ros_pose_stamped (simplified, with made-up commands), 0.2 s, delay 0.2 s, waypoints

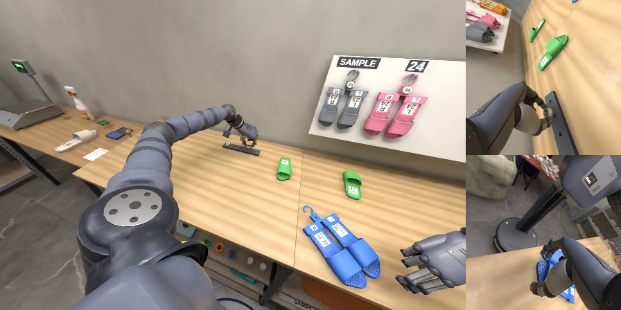R 500 -155 77, 3 10 -99, -94 33 0, 61, tips 15 8 124, 23 85 125, 6 85 125, -10 40 66, -21 39 60. L 612 498 53, 24 20 -95, -57 82 2, 8, tips 16 -30 124, 15 -63 126, 7 -44 66, -10 -42 59, -21 -40 53. Base. Head 48 40. Camera 108 64 536, 51 57 -64, 74 -67 0
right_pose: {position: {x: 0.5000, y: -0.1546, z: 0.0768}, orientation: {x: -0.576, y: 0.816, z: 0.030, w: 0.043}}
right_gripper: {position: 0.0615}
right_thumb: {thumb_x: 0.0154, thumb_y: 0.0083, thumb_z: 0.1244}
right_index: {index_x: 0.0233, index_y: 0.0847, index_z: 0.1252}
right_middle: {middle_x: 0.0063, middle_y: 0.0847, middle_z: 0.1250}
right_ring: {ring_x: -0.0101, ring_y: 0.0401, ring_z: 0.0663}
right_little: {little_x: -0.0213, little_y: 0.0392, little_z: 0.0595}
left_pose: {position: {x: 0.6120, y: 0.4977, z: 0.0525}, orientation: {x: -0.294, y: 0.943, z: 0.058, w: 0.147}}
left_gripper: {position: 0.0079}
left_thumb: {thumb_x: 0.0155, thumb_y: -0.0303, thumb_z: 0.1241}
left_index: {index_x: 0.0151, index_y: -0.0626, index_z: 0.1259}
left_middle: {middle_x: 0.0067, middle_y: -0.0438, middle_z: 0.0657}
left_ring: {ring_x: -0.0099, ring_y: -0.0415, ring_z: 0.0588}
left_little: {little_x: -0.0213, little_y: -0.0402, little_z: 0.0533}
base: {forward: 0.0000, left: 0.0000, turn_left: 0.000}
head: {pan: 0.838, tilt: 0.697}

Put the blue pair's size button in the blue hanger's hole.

right_pose: {position: {x: 0.4993, y: -0.1556, z: 0.0758}, orientation: {x: -0.576, y: 0.816, z: 0.030, w: 0.043}}
right_gripper: {position: 0.0627}
right_thumb: {thumb_x: 0.0155, thumb_y: 0.0081, thumb_z: 0.1244}
right_index: {index_x: 0.0233, index_y: 0.0848, index_z: 0.1252}
right_middle: {middle_x: 0.0063, middle_y: 0.0849, middle_z: 0.1251}
right_ring: {ring_x: -0.0104, ring_y: 0.0402, ring_z: 0.0658}
right_little: {little_x: -0.0210, little_y: 0.0393, little_z: 0.0595}
left_pose: {position: {x: 0.5971, y: 0.4542, z: 0.0815}, orientation: {x: -0.184, y: 0.974, z: 0.050, w: 0.120}}
left_gripper: {position: 0.0000}
left_thumb: {thumb_x: 0.0162, thumb_y: -0.0354, thumb_z: 0.1230}
left_index: {index_x: 0.0163, index_y: -0.0568, index_z: 0.1245}
left_middle: {middle_x: 0.0066, middle_y: -0.0437, middle_z: 0.0660}
left_ring: {ring_x: -0.0105, ring_y: -0.0423, ring_z: 0.0589}
left_little: {little_x: -0.0209, little_y: -0.0402, little_z: 0.0535}
head: {pan: 0.836, tilt: 0.697}
